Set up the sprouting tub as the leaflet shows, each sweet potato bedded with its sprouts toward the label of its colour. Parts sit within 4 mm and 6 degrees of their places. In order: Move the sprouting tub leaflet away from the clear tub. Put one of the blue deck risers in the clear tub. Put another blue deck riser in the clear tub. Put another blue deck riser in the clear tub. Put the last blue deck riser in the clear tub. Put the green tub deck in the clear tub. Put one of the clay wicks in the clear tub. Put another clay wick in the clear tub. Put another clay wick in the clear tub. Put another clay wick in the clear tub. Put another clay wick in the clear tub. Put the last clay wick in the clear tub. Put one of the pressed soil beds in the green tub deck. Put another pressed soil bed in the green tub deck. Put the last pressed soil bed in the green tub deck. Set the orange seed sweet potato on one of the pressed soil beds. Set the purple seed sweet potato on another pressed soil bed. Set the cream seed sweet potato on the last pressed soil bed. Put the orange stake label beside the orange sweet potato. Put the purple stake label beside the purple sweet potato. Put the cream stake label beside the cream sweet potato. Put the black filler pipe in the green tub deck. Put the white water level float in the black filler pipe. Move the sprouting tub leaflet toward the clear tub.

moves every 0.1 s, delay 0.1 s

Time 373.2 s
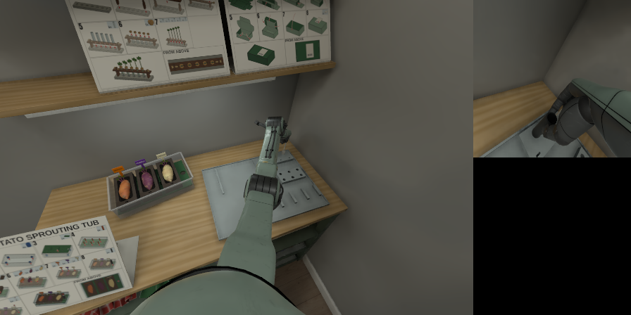C546 R553668443493599512568496574011t520533648i521575650m508552586r486548576e519616328

R499478500m500500496r500500497
R492469496m500500496r500501497
R482465491500498500500
R471470485499497500500m500500496r500501497
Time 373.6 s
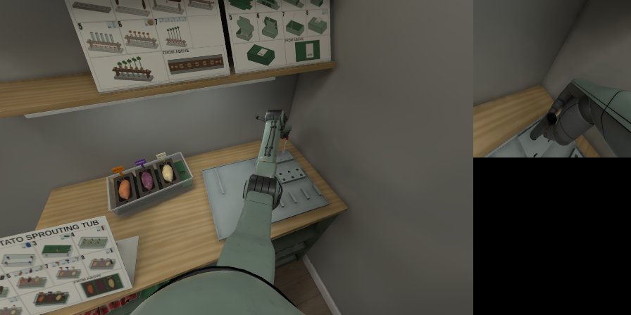C546 R550657442493599512567496574011t519533649i521575650m508553581r486549572e518616328

R463477481499496500500
R456483479499495500500m500501497r500501497
R453487478499495501500
R452489478499495501500
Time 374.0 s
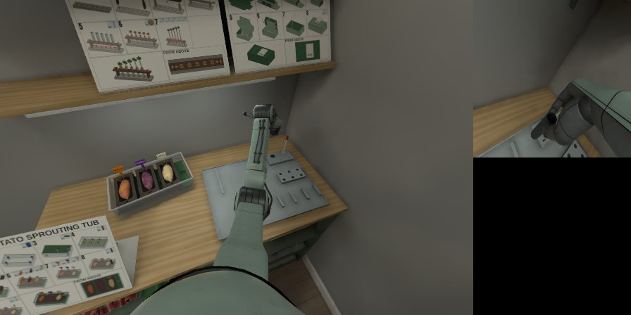C546 R534647433493599512563495578012t519533649i521575650m508553577r486550569e511625323

R451490479499494501500m500501499r500501499
R450491480499494501500
R449493480498495500500
R448494481498495500500
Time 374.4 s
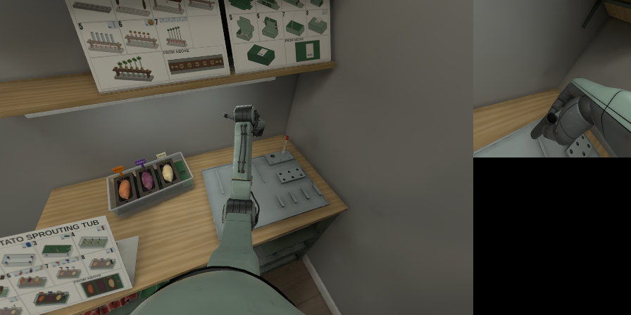C546 R512642424491599512556495582012t519533649i521575650m508554576r486551568e502633318

R448495483499494501500
R448496484499494501500
R448497484499495501500
R447497485499495501500
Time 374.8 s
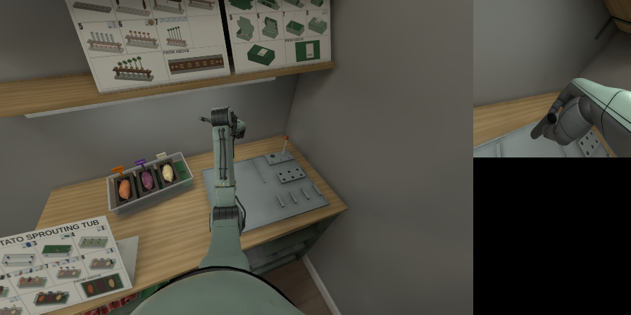C546 R489640416490599510549496587012t519533649i521575650m508555576r486551568e491637314

R446498486499494501500
R446498488500494501500
R447499489500495502500
R447500489500495502500
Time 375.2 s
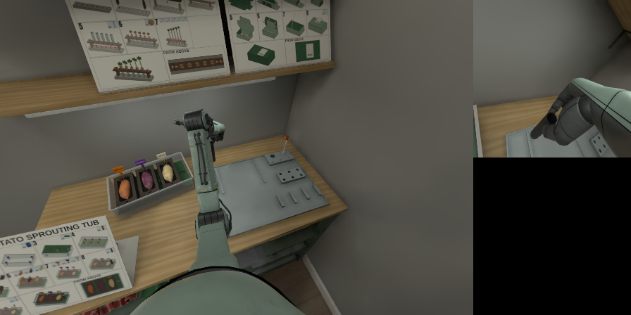C546 R466639410489599510542496591012t519533649i521575650m508555576r486551568e481639311

R447500490500495501500
R448503492500495501500
R448506493500495501500t502513497
R452513496500495500500
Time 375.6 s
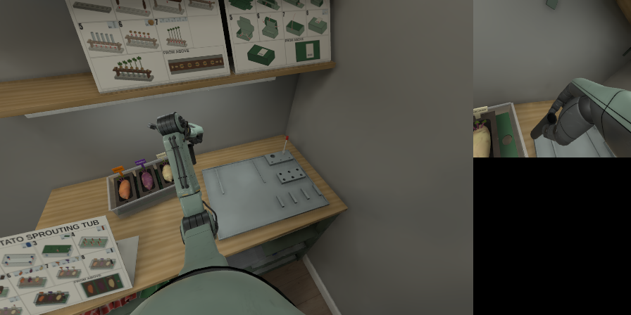C546 R442640406486599509536497593012t519533649i521575650m508555576r486551568e470638309

R460520500499495499500
R474526504500496498500
R487529507501498498500
R496524505500499499500
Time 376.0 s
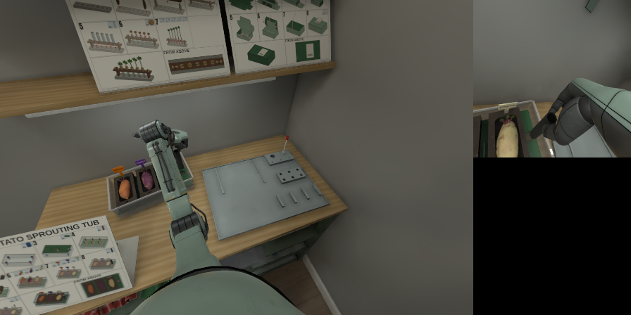C546 R427650406489599507529496596012t520533649i521575650m508555576r486551568e463637306

R500516502
R502509500
R501504500501500500500
hold
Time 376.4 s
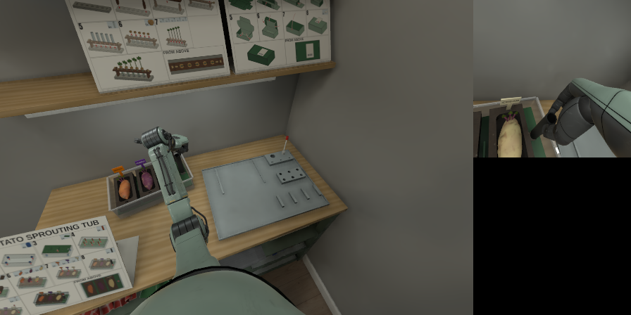C546 R426656407489599507529496596012t520533649i521575650m508555576r486551568e464639305

hold
R501500500
hold
hold
R500500500
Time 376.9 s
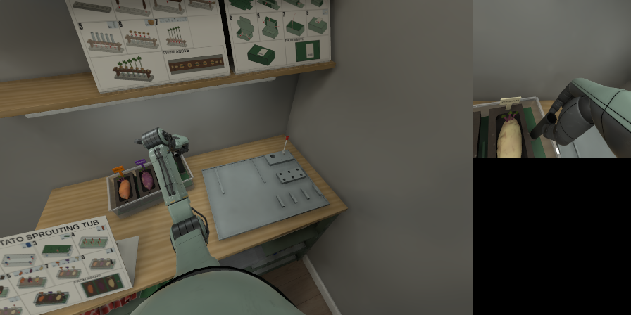C546 R426656407490599508529496596012t520533649i521575650m508555576r486551568e464639304

hold
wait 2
R503502496504500502500
R505504492507500505500
R506506490508500506500
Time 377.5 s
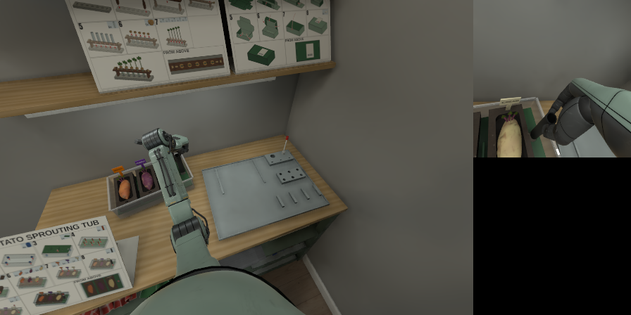C546 R427657406488599510529494596012t520533649i521575650m508555576r486551568e465641302

R506505491508500506500
R505505493507499505500
R503503495505499503500
R501504497502500502500
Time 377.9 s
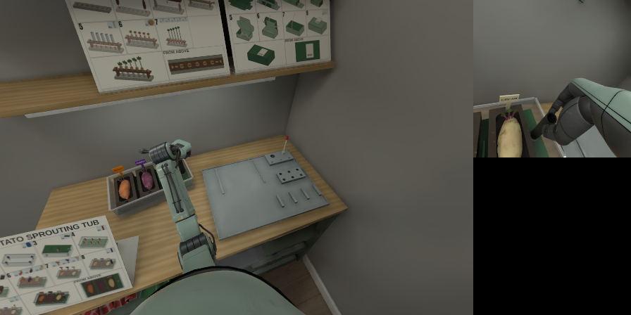C546 R429659403480596521529485594012t520533649i521575650m508555576r486551568e470650294

R500504499
R501503500500500500500
R501502499
R501501498
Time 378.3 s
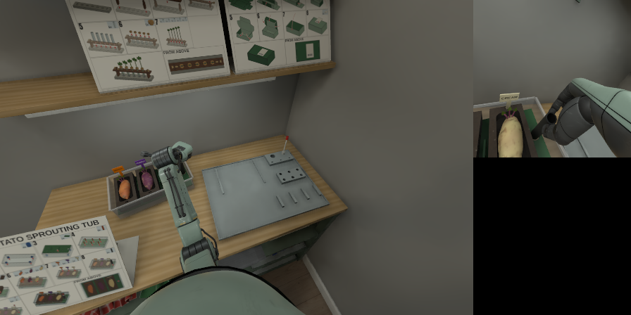C546 R429660403478595523529484594012t520533649i521575650m508555576r486551568e472651291

R500501498499500499500
R497501504495500497500
R494501512491500495500
R492501515488500493500
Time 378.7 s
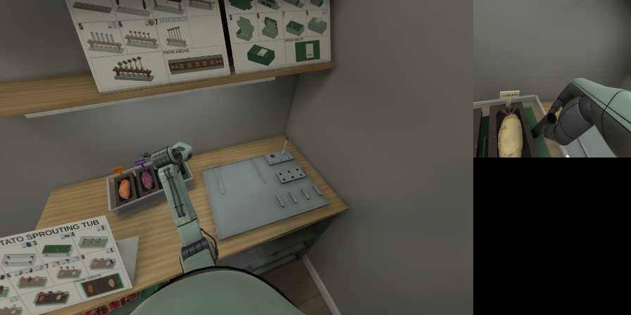C546 R429661403480596520529486595012t520533649i521575650m508555576r486551568e470650293

R492501514488500494500
R496500508493500496500
hold
hold
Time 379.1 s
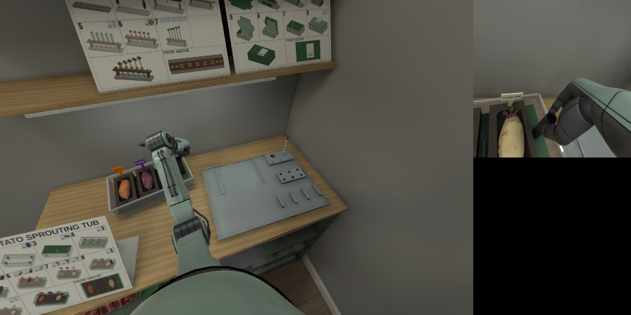C546 R427662407489599505528499596012t520533649i521575650m508555576r486551568e465640304

R500499499
R499501500
R499509501
R500516501501500501500
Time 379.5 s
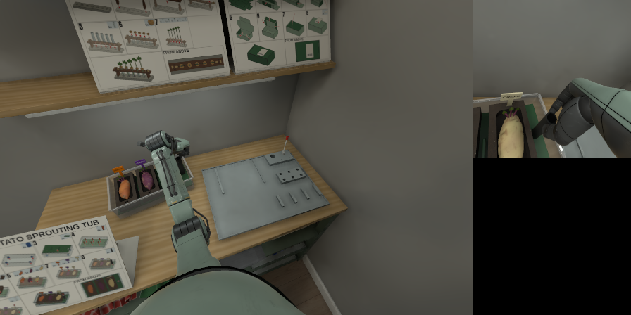C546 R426662407489599505528498596012t520533649i521575650m508555576r486551568e465640304

R501516500
R500512500t502510498i501492498
R500506500t500503499i500497499
Rt500499500i500501500
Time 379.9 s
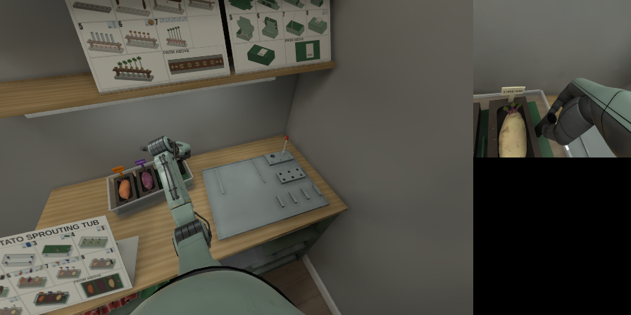C546 R426668408488599506528498596012t520533649i521575650m508555576r486551568e466642302

hold
Rt500499500
Rt500499500i500501500
Rt500497500i500503500
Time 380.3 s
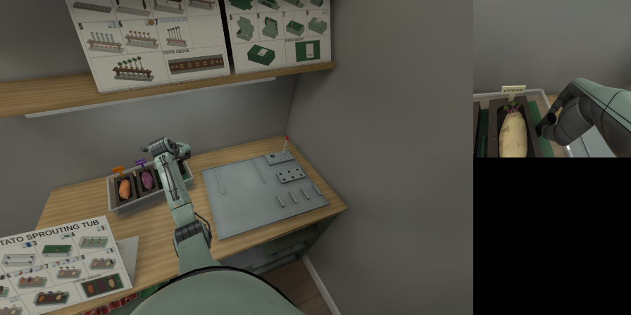C546 R426668408488599506528498596015t520532649i521577650m508555576r486551568e466642302

Rt500495500i499507500m500498503r500499503
Rt500496500m500498508r500498507
Rt500499500m500498509r500497508
R500498500t500501500m500500507r500499507
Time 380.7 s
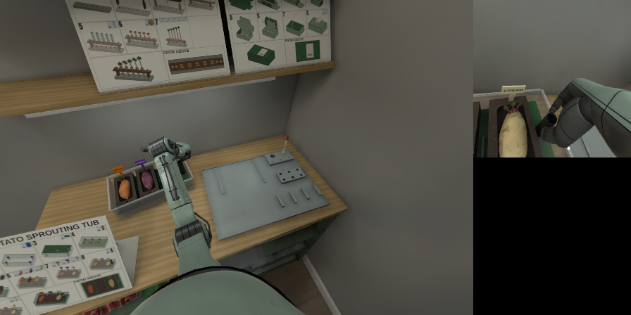C546 R426668408488599506528498596021t520527649i520583650m508553579r486550571e466642302

R500490500m499500506r500499505
R501480500m500500503r500500503
R509474502500502500500m500500503r500500502
R520471506500503501500t500502500i500497500
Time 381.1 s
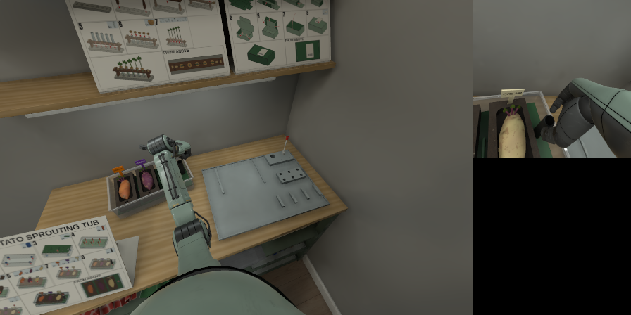C546 R427664408488599506528498596021t520528649i520585650m508552588r486548579e465641303

R534475509500505501500t499505500i500494500
R545482512500507502500i500494500
R549487513501507502500t499504500
R550489513501508502500t501504499i501495499m500501499
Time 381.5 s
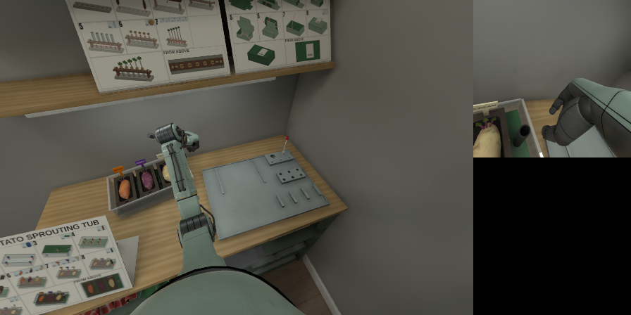C546 R440653412486599508536498593014t519532649i520580650m508552589r486548580e470639307

R550492513501508502500t500502500i500499500m500501500
R550493514501508502500
R551495513501508501500
R551495513502508501500
